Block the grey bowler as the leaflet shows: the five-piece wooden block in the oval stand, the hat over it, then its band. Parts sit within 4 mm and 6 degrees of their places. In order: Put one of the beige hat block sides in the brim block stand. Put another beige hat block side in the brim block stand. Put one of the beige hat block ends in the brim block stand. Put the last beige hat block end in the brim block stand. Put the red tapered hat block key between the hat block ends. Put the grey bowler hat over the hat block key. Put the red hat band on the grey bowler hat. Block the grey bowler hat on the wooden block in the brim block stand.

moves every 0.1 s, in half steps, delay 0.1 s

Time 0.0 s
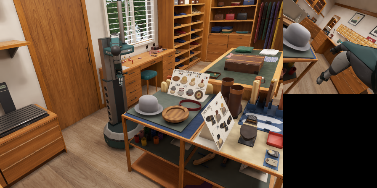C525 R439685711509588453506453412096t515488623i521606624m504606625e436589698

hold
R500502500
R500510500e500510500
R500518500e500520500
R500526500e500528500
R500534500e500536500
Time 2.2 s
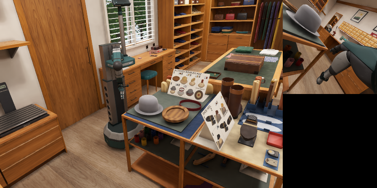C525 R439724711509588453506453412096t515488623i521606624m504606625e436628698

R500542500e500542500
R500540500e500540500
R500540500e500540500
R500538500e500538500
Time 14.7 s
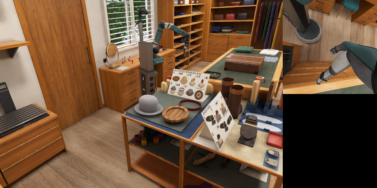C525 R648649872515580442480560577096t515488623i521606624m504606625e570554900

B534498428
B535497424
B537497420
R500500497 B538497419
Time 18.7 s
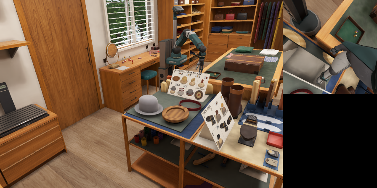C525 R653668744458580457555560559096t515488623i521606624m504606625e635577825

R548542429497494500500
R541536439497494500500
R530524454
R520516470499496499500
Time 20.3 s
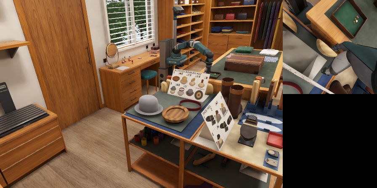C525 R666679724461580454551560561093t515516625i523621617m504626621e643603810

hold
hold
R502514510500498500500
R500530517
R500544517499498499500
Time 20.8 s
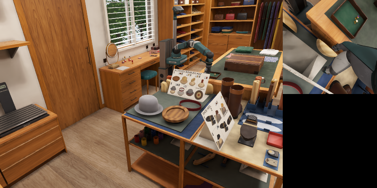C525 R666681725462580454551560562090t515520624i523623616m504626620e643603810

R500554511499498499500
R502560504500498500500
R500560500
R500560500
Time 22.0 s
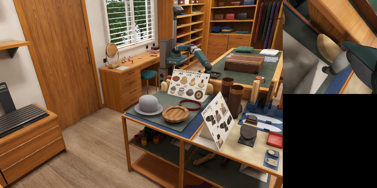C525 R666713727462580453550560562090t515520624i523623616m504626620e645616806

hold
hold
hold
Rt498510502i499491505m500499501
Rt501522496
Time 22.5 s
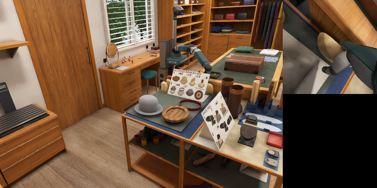C525 R665715727462580453550560562090t515520624i523623616m504626620e645618806

Rt503530490i499491505
Rt505530488i499492504
Rt505525487i499492504
Rt505524485i499489505
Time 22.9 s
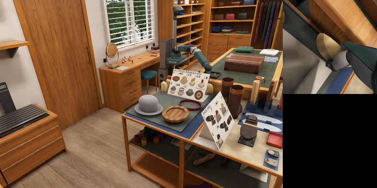C525 R665715726462580453550560562062t517544619i522617619m504625621e645618806

Rt505525483i499488506
Rt505524484i499486506
Rt504524485i499485506
hold
Rt503524485
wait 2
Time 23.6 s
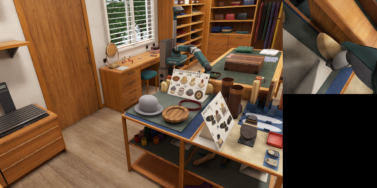C525 R665715726462580453550560562060t517547619i522618619m504625621e645618806

hold
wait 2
R503498503
R501486501
R500466500
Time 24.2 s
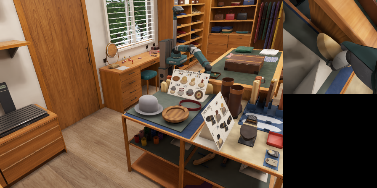C525 R665714726462580453550560562060t517547619i522618618m504625621e645617806

R497442497
R497424497
R497410497
R499402499
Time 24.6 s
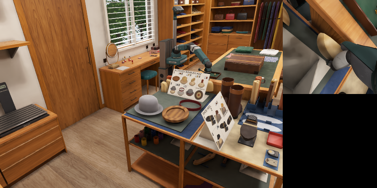C525 R665704726463580452550560562060t517548619i522619618m504626621e644611807

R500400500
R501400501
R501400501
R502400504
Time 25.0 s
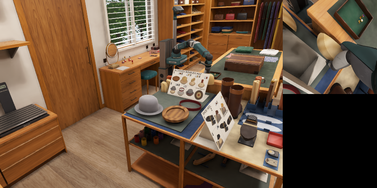C525 R665686726463580452550560562060t517548619i522619618m504626621e642601811

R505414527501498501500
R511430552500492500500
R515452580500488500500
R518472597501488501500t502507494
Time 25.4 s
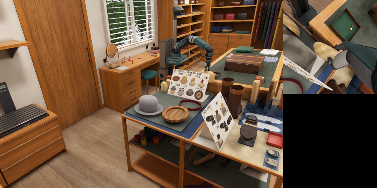C525 R666665731464580451548561563038t519563609i522607623m504625621e642589817

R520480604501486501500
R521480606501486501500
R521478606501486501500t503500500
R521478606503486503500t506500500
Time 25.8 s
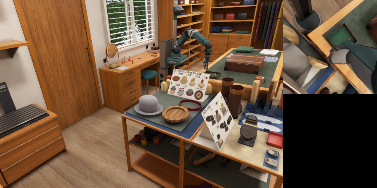C525 R671659752469579448542561568029t521570604i521602625m504625621e640571833

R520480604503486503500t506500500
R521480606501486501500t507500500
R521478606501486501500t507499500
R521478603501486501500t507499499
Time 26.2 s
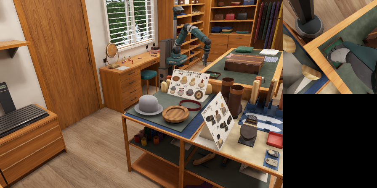C525 R676654775475580445534560572029t528570604i521602625m504625621e637561849

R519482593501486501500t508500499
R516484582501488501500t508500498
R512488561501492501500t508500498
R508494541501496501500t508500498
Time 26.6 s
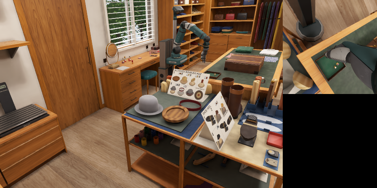C525 R680650795480580443526560575029t538570603i521602625m504625621e633555863

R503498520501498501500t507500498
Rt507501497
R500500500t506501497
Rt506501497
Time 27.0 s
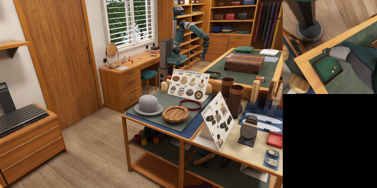C525 R681649800481580443524560576029t547569600i521602625m504625621e632554866

Rt502501499i500507498m500511495
Rt510488506i502513495m500514492
Rt511486506i502511495m500513492
Rt512483508i502508496m500508494
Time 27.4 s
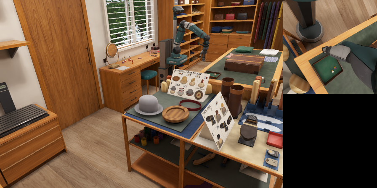C525 R681649800481580443524560576037t553569599i522609623m504634617e632554866

Rt510483506i501509495
Rt508485504i501512493
Rt506488502i501512493
Rt504490501i501510493
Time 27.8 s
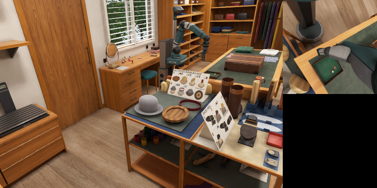C525 R681649800481580443524560576068t567548608i524621617m504642612e632554866

Rt504490501i501509493
Rt503490501i501507494
Rt503490501
Rt503490501
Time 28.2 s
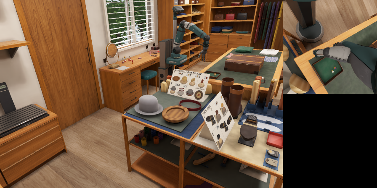C525 R681649800481580443524560576084t572537609i525632609m504642612e632554866

Rt502489501
R500500497t502490500
R497506483t501490500
R493512466t500492500
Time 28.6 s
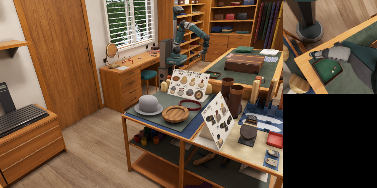C525 R681649800481580443524560576096t575524610i525635606m504642612e632554866

R490520444t499496500
R485528425
R482532411t498501501
R479534403t498503501
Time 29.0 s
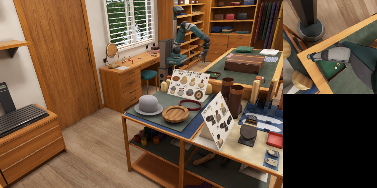C525 R679653789481580443524560576096t575517610i525635606m504642612e635556858

R479534400t497503501
R480536399499498499500
R482536400t498501501
R480536402t498500501
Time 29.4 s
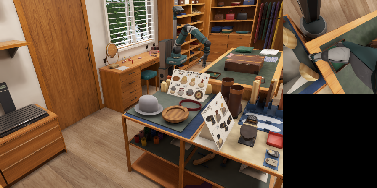C525 R674660768481580443524560577096t572520611i525635606m504642612e639564843

R479534400
R479534400t498500501
R480536399t498499501
R482536403
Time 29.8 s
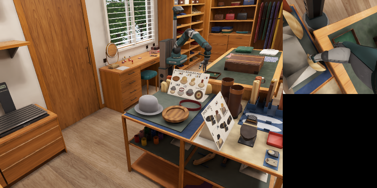C525 R670668746481580443524559577096t570520612i525635606m504642612e641577828

R484540416t499499501
R487544432t499499501
R493542461t499498501
R498534484t499498501
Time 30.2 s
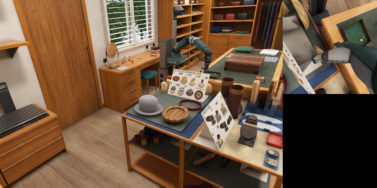C525 R666677728482580444524559577096t568519613i525635606m504642612e642593815

R500518497t499498501
Rt498499501
Rt498497500
Rt482490507
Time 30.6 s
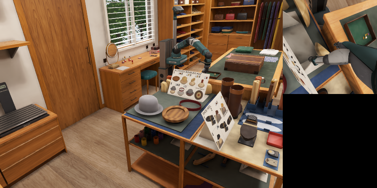C525 R665681726482580443524560576096t567516616i525635606m504642612e642596813

Rt478488508
Rt477488507
Rt480492504
Rt475495503
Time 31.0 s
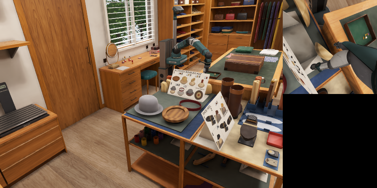C525 R666681726482580443524560576096t546505623i525635606m504642612e642596813

Rt476498502
Rt480501500
Rt488502500
hold
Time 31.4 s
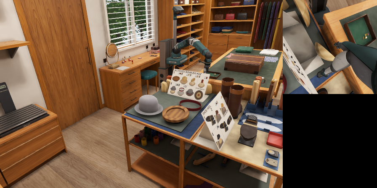C525 R666681726482580443524560576096t518501626i525635606m504642612e642596813

Rt500501500
Rt500501500
hold
Rt500499500
Rt501499500
Rt501499500
Rt499500500
Rt501496499
Rt499500500
hold
Rt500502500
Rt500501500
Rt500501500
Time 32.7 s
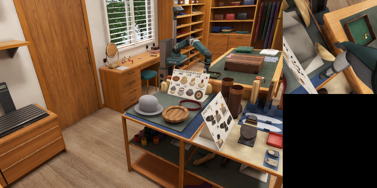C525 R666681726482580443524560576096t514501625i525635606m504642612e642596813

Rt501500500
hold
hold
Rt501500500
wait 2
R500516500t502499500
R499536501500498500500
R499554501
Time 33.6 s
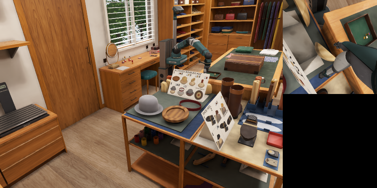C525 R666684726482580443524560576096t516501625i525635606m504642612e642597813

R500564500t500499500
R500572500
R500572500
R500572500t499500500
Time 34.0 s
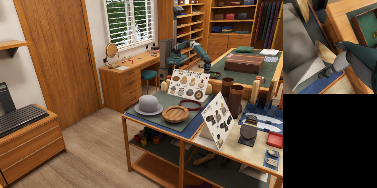C525 R665698726482580443523560577096t516500625i525635606m504642612e643603810

R500570500
R498562496
R497548492
R495530487
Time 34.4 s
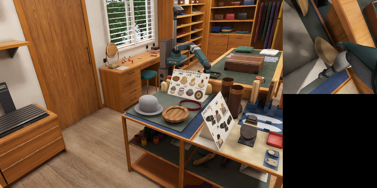C525 R665712726482580443523560577096t516500625i525635606m504642612e644612807

R497516486
R497508492
hold
hold
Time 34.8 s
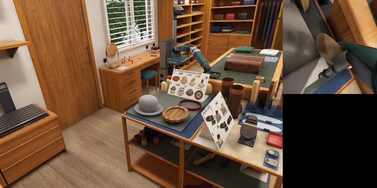C525 R665715724482580443523560577096t516500625i525635606m504642612e643617805

R500498500
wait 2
Rt501496499i498494506m500486509
Rt499503501i498495505
Rt500519503i498495505
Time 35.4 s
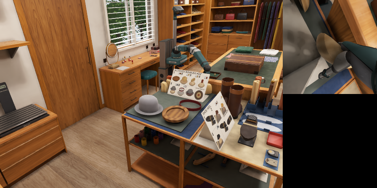C525 R664715724482580443523560577096t516500625i525634607m504640613e643617806

Rt501530502i499493505m500493503
Rt499531500i499490507
Rt501531496i499493505
Rt502530492i499493504
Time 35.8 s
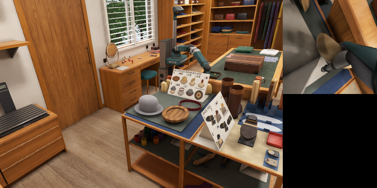C525 R664715724482580443523560577086t516525628i523625614m504626621e643617806

Rt501529490i499491505
Rt501527487
Rt502526485
Rt504526485i500492504
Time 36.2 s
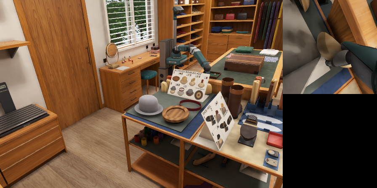C525 R664715723482580442523560576060t515547623i522617619m504625621e643617806

Rt503525485i500488505
Ri500487506m500495502
Rt501522488
hold
Ri500489505
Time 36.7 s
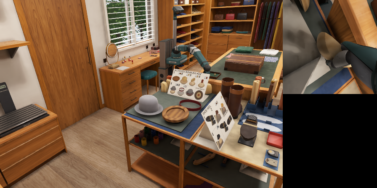C525 R664715723482580442523560576057t515547622i522617619m504622623e643617806

R500502500500500500500t501523488
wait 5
R501490501
R503480506
R505472510
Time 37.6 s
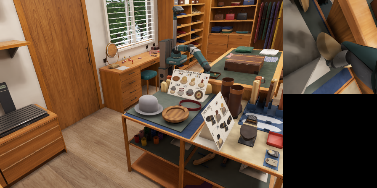C525 R664715724482580443524560576057t514547622i522616620m504621623e643616806

R503472514
R502480510
hold
hold
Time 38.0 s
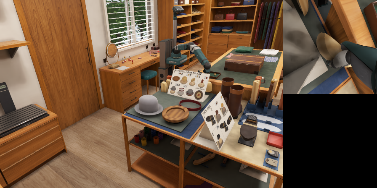C525 R665710726482580442523560576057t513547622i522616620m504621623e643611807

hold
R502484504
R503466506
R502448504
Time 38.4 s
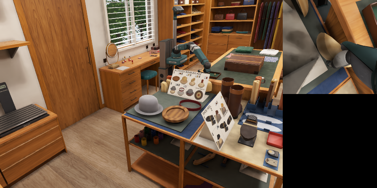C525 R665708726482580442523560576057t513547622i522616620m504621623e643610808

R500438506
R500426503
R501418501
R500418500
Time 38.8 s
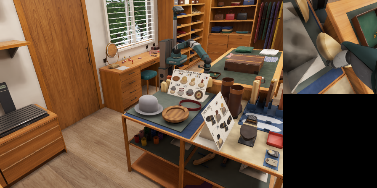C525 R666694727483580442523560576057t513547622i522616620m504621623e643602810

R500418500
R500418500
R500418500
R500422500
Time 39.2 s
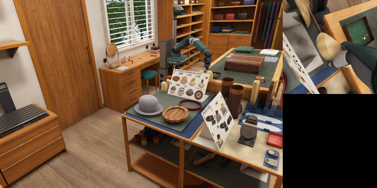C525 R666676727483580442523560576057t513547622i522616620m504621623e641594814

R500430500
R499448501
R500464500
R500480500
